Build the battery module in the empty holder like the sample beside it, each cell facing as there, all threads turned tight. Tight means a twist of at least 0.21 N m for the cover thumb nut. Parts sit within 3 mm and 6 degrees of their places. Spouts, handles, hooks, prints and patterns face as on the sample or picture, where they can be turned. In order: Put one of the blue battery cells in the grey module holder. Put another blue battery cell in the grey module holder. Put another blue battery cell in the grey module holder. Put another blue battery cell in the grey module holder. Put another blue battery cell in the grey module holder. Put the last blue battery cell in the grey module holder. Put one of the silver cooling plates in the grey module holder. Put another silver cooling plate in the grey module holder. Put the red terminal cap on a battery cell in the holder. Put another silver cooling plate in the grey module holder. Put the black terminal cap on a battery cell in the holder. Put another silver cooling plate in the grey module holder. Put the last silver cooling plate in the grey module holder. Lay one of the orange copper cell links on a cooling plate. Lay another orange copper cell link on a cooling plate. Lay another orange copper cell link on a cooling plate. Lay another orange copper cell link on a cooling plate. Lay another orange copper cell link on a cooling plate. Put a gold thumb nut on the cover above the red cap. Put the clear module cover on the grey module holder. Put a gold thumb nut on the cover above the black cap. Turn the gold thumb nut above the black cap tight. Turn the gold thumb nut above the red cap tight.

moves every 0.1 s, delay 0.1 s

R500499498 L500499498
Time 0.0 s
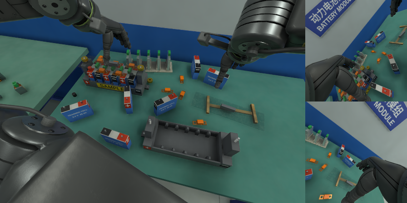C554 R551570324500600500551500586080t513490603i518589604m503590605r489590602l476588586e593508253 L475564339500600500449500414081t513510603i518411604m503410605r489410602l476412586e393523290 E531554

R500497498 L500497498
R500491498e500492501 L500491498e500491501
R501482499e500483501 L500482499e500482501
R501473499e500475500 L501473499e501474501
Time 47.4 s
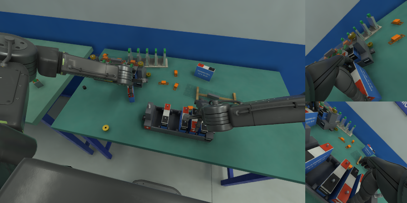C555 R547627320499600501517499598080t512476596i518602596m504602597r490602595l477598578e608548278 L472639368500600500515500401081t513513601i518404601m504405603r490411602l476413586e417555316 E512555

R531484511500478500500e532496458
R534489512500477500500e529503458 L500500500
R534491512500476500500e523505462 L500494500
R533493511500476500500e518504467 L500486499t500474503m500515502
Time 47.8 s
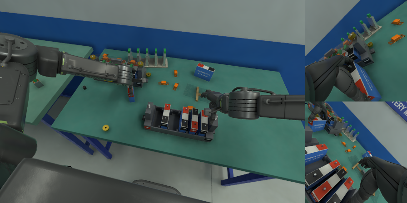C555 R556620324499600500493500600080t512478597i517601597m504601598r490602595l476598577e618544265 L472639368500600499515499401081t513513602i517403600m503405603r490411602l476413586e417555316 E512555

R532494511501476499500e513502474 L500470499e495482498
R532495511501477499500e509503480 L501454497e491474496
R533497510501477499500e506503486 L506443490501502500500t498475503e493470495
R533498510501477500500e504502492 L514443481500505500500e492472493
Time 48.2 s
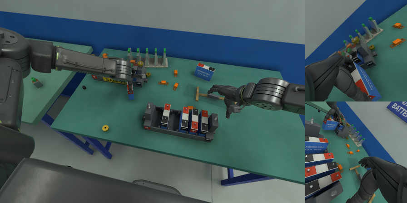C555 R568617328499600500465500594080t512478597i518601597m504601598r490602595l476598577e624545254 L472630367500600500515500401081t514513602i517403600m503405603r490411602l476413586e415549314 E512555

R533498511501476500500e502503496 L524449471500508500500e498475496
R533498512501476500500 L531456463500510500500t497476503i500525506m501516502e505479499
R532499512501476499500 L536461457500510500500e509478501
R532499511501476500500 L538464454500511500500e514480503
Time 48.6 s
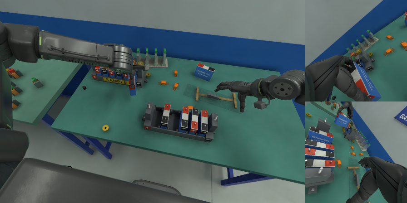C555 R580617332499600500441500580080t512478597i518601597m504601598r490602595l476598577e625547252 L479613360501600500507500400081t514513602i517403600m503405603r490411602l476413586e413541313 E512555

R530498510500477500500 L539467453500512500500t496476503e522475504
R527498509500479500500 L539471452500512500500e527470504
R520498506501484500500 L539476451500512500500e534465503
R513499504501489500500 L538483452499512500500e538468503
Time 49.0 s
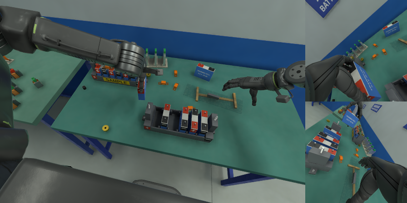C555 R590617336499600499421500561080t512478597i518601597m504601598r490602595l476598577e624551255 L492602344500600501494501400081t512513602i518404600m504405603r490411602l476413586e419532314 E512555

R506499501 L533498458499510500500t498477503m500517502e537482506
R502499500500497499500 L527515466499508500500e534500510
L516531479e526517513
L507542490e520526513
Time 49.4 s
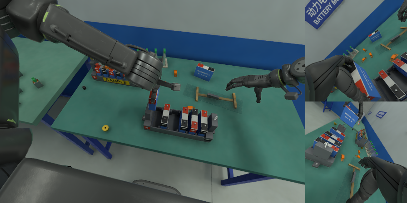C555 R594617338499600500415499553080t512478597i518601597m504601598r490602595l476598577e623553257 L504600330500600500482500402081t512513602i518404600m504405603r490411602l476413586e431525316 E512555

L501546497500501499500e513531512
L499546498t499478503m500518503e512531510
L499537498e508526508
L499526498e506518505
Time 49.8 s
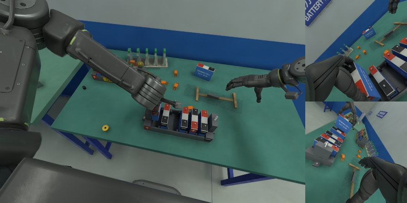C555 R594617338500600500415500553080t512478597i518601597m504601598r490602595l476598577e623553257 L507616327500600500479500402081t512513602i518404600m504405603r490411602l476413586e437535320 E512555

L499513499
hold
Lt498479503i499525506
hold
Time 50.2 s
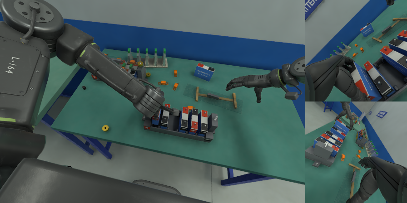C555 R594617338500600500415500553080t512478597i518601597m504601598r490602595l476598577e623553257 L507624327501600500479500402081t513513602i518404600m504405603r490411602l476413586e439540321 E512555

hold
hold
hold
L498498499
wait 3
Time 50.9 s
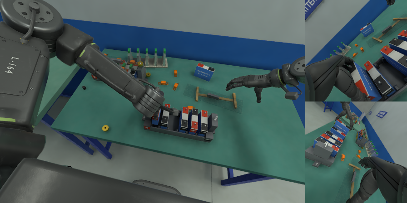C555 R594617338500600500415500553080t512478597i518601597m504601598r490602595l476598577e623553257 L506623327501600500479500402081t512514602i518404601m504405603r490411602l476413586e439540321 E512555

R498503498 L498501499499500500500
R498509498 L497505500
R499518498 L497513500t499479503i499526506m500519502
R499523499 L498520499499500500500
R499523499 L499521499
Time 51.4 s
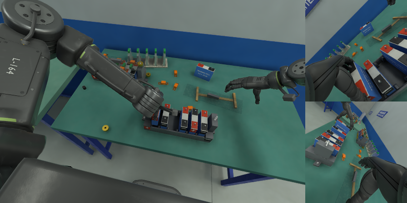C555 R594620338500600500415500553080t512478597i518601597m504601598r490602595l476598577e623554257 L506626327501600499479499402081t513514602i518404601m504405603r490411602l476413586e438541322 E512555

R499517499 L499519498
R499509499 L499513499e505510501
L499511499t499485503i499519505m500514502e504507501
L499507499t499495501i500506502m500505501e502503501
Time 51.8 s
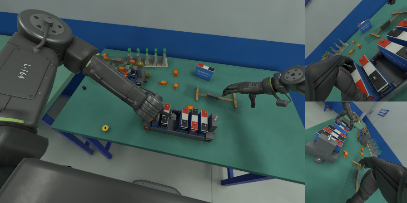C555 R594627337500600500415500553080t512478597i518601597m504601598r490602595l476598577e622557258 L506633327500600498479498402081t513514602i518404601m504405604r490411602l476413586e440547322 E512555

Lt500501500i500499500m500499500r500499500
Lt500501499i500499499m500499499r500498500l500499499
Lt500501499i500499499m500498499r500497499l500498499
Lt500501499i500498499m500498498r500497499l500497498
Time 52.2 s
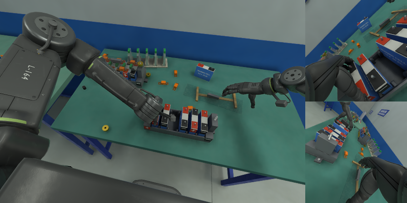C555 R594627338500600500415500553080t512478597i518601597m504601598r490602595l476598577e622557258 L506635327501600498479498402081t513517601i518402600m504404603r490410602l477413586e440548322 E512555

L499499499t500505497i500495496m500495496r500493496l500495496
L499494499t499507495i500494495m500494495r500492495l500488491
L499486499t500506496i500497497m500496496r500493495l499489491
L499472500500501500500t498503498i499500500r500494496
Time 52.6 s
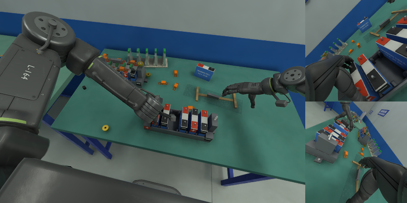C555 R594627338500600500415500553080t512478597i518601597m504601598r490602595l476598577e622557258 L506634327501600498479498402081t513521598i518398596m504399599r490404599l477409584e440548323 E512555

L500462502500504500500t500501500i500502502l499497497e490471495
L503462509500510499500l500497498e488469493
L505471517501515499500t501500500
L507482522501520500500
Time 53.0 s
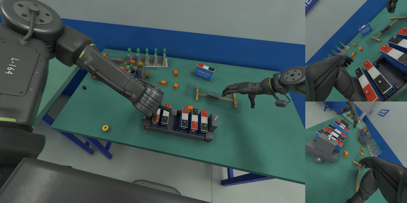C555 R594627338500600500415500553080t512478597i518601597m504601598r490602595l476598577e622557258 L506624329501600498475499403081t512524596i518398596m504397597r490398595l477403579e437539321 E512555

L508489524500521500500m500500501l500499499e486495496
L508493524500522500500e487501497
L508494524500522499500e489502498
L508495524501522499500e493503499
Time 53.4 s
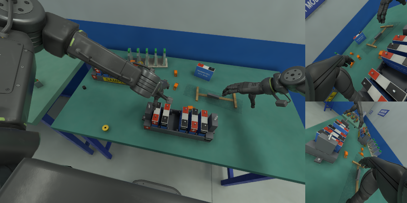C555 R594627338500600500415500553080t512478597i518601597m504601598r490602595l476598577e622557258 L510619337500600498452498412081t513523596i518399597m504397598r490398595l476401577e433535319 E512555

L508497524501522499500e495504500
L508500524501522500500e500509502
L508502524501522500500e504510503
L508503524501522500500e506507503
